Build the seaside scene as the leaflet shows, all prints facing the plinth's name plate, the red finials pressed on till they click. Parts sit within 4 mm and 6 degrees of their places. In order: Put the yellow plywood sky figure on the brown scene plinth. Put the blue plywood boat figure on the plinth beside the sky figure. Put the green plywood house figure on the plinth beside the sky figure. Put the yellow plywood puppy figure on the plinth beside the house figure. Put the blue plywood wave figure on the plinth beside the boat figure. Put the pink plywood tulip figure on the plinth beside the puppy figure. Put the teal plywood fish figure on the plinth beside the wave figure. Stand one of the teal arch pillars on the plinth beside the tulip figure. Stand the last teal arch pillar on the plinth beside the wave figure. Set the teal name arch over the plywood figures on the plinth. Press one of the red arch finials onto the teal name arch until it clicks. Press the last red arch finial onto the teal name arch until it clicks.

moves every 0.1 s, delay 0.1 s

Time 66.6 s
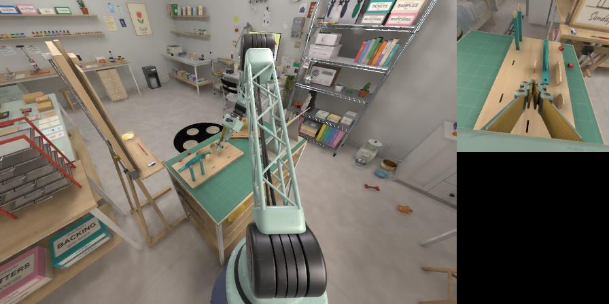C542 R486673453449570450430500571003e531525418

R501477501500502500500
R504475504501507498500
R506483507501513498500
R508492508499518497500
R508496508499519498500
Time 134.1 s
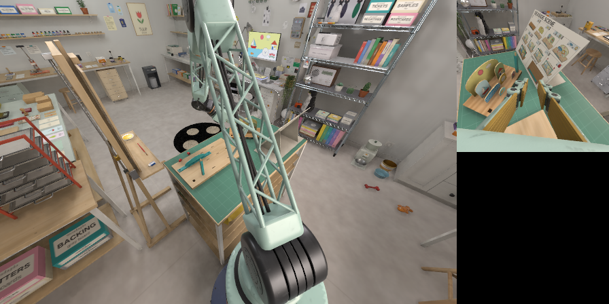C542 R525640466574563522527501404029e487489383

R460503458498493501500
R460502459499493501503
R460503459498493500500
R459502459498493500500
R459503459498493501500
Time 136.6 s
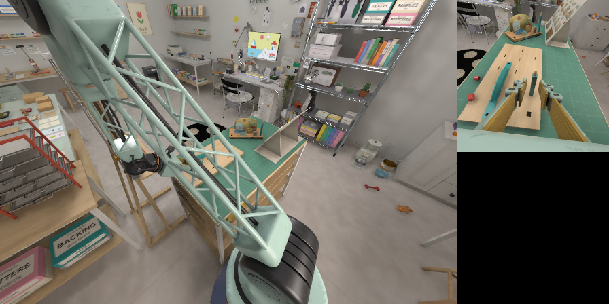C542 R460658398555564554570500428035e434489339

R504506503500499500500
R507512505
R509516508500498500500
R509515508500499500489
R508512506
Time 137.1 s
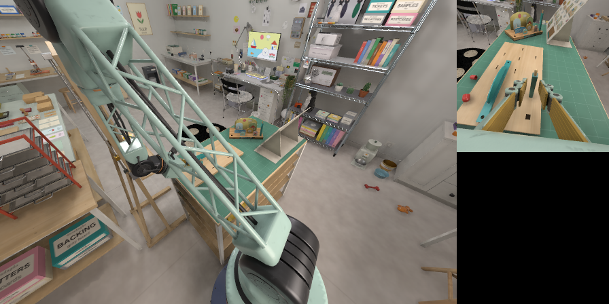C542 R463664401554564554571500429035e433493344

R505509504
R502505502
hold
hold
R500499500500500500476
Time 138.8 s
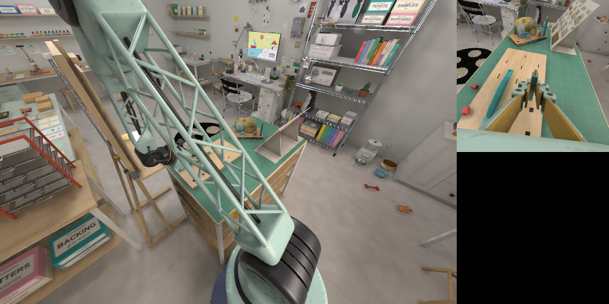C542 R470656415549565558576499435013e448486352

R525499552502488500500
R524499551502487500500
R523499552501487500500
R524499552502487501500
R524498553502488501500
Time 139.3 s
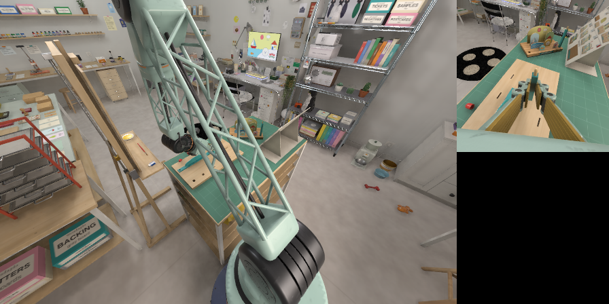C542 R482656441538565566587498452013e467486368

R524498552502488501500
R524499552501488500500
R524499552501487501500
R524499552501487501500
R524499552501487501500
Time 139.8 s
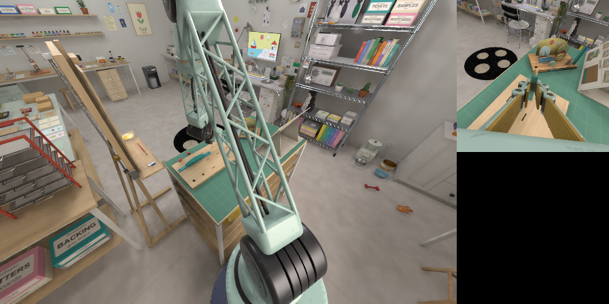C542 R495655468524564573595499469013e489487381

R524500552501488501500
R524499552501488501500
R524499552501488501500
R523499548501488501500
R520502541501490502500
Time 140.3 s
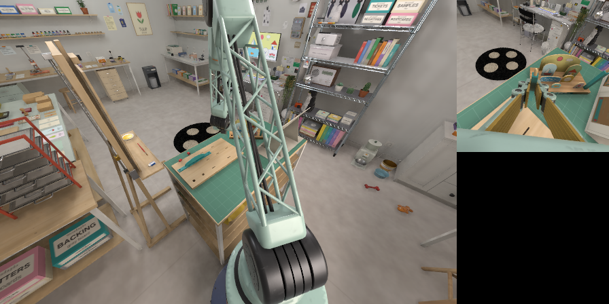C542 R507655495510565576599498488013e510490391

R513507528501493502500
R507513516501495501500
R502513507
R500510502
R499506500
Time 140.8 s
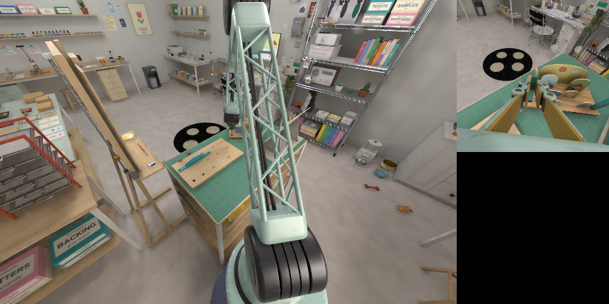C542 R512659506502564577600500498013e517496397

hold
hold
hold
R500501499
R501503498
R501505498
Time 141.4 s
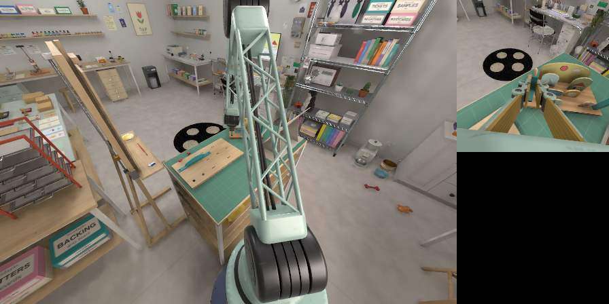C542 R512660506502564577600500498013e516496398

R501505499
R500504500
R500503500
R500504500
R500506500
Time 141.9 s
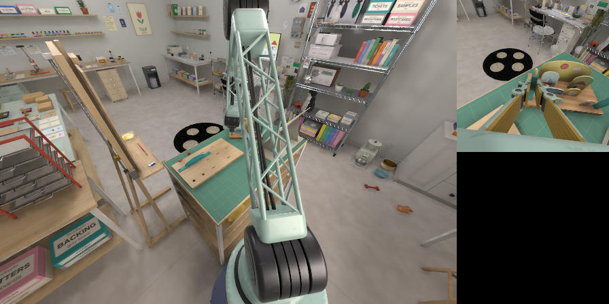C542 R512662505502564577600500498013e517498399

R500506500500500500500
R500506500
R500505500
R500506500
R500505500
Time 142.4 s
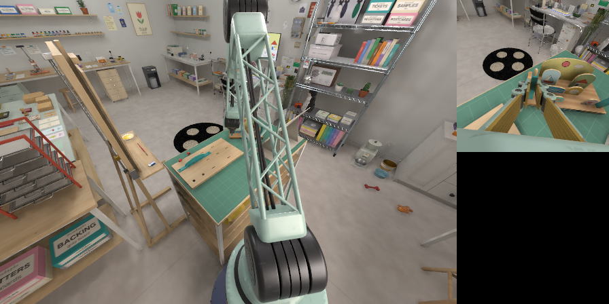C542 R512665505502564577600500498013e516500401

hold
R500501500
hold
hold
R500501500500500500513
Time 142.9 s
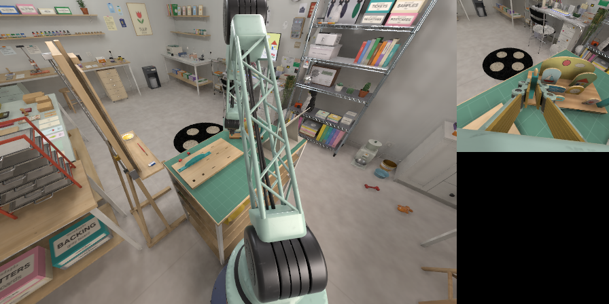C542 R512666505502564577600500498013e516501401

hold
hold
hold
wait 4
R500499499
R500498499
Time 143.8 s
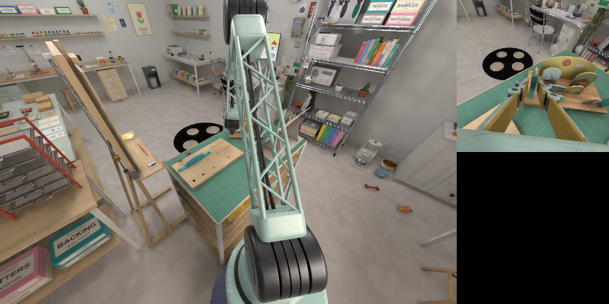C542 R512666505502564577600500498026e516501401

R500493495
R500486490
R499473486
R499461486
R492460482500503500500
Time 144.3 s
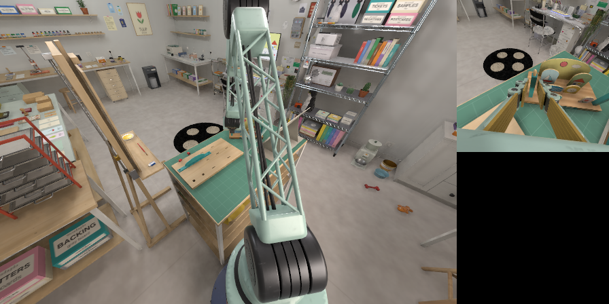C542 R512658501502563577600500498026e517492394

R481469473499506500500
R469486466499510500500
R464500462500512499500
R462509460500513499500
R461513460500513499500
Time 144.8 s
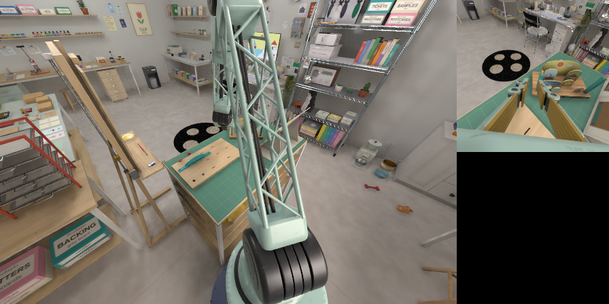C542 R501648487509564577599501487026e504483383

R461511459500514499500
R461512460499514499500
R461511460499514499503
R461511460499513499500
R460512459499513499500
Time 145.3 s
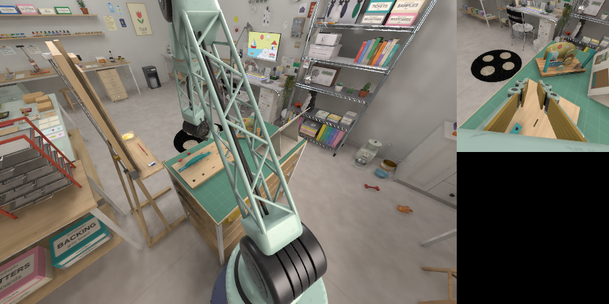C542 R482653467526563573594502465026e477487375

R461512459499513499500
R460511459499514499500
R461511460499514499500
R460512459499513499500
R461511459499513500500
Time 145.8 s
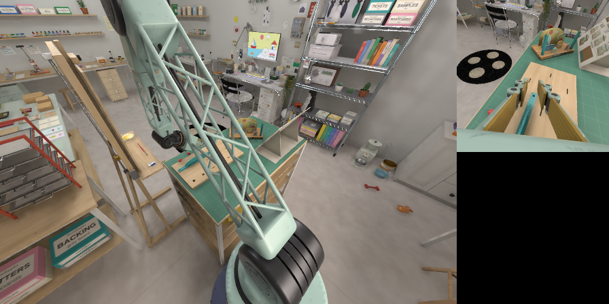C542 R462658446542563565584501446029e452493364

R463511462499512500500
R466510466498511500500
R475511475498509500500
R486514485499507500500
R496515495
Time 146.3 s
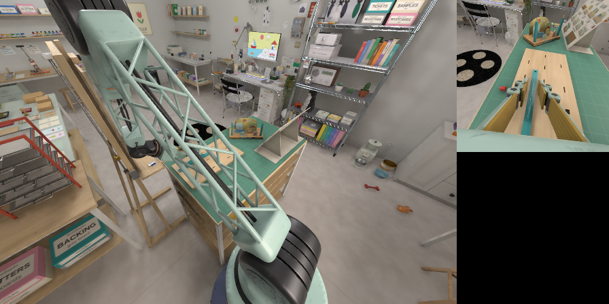C542 R444664428554563555571500430029e432502354

R500511501
R502505502
R502502501
R501501500
hold
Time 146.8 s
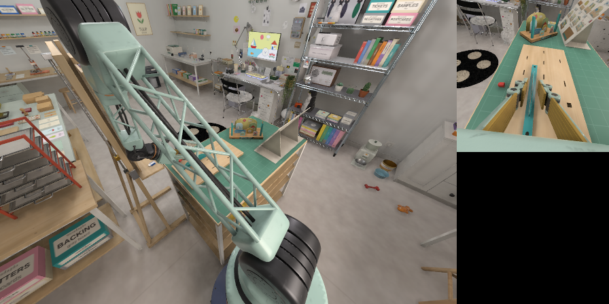C542 R444668427555564554570500428029e431504355

hold
R504509504499501500500
R508517508499501501485
R510520510
R509514507
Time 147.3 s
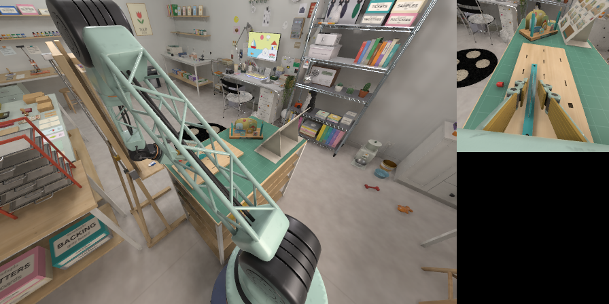C542 R446671429555564553569500428029e431506358

R505508503
R501503501
hold
R499500500500499500486
R500500500
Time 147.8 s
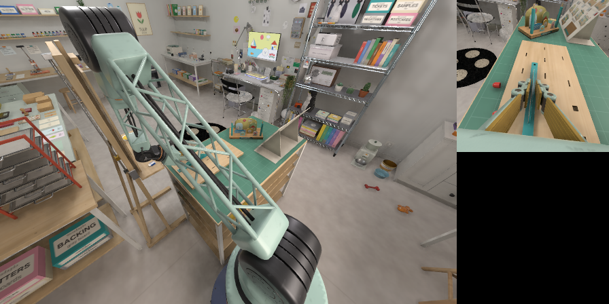C542 R448675431555565553569500428014e431509361

R500500500500500500500
hold
hold
hold
R500487500
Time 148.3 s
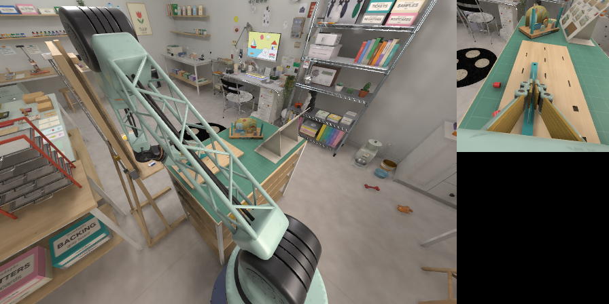C542 R448675431555564553569500428003e431509361

R501474501499499500500
R507466505496496502500
R515469511492492503500
R521477516489489504500
R523485518488486505500
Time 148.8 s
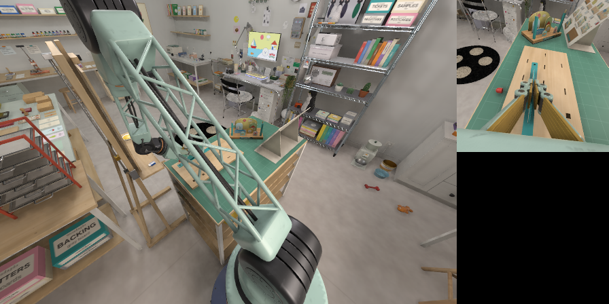C542 R451664433551568553574498433003e441497358

R524491520488485505500
R525491520489484505500
R525490520490483506500
R525490520491483507500
R526490520492482507500
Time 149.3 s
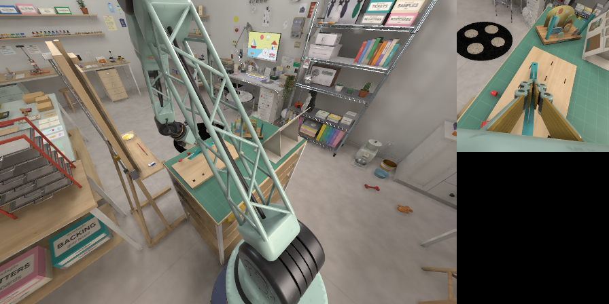C542 R464657444529583549591493459003e472479363

R526490521492482506500
R527489521493482507500
R529489522495484508500
R530488523496490512500
R529489523497497515500
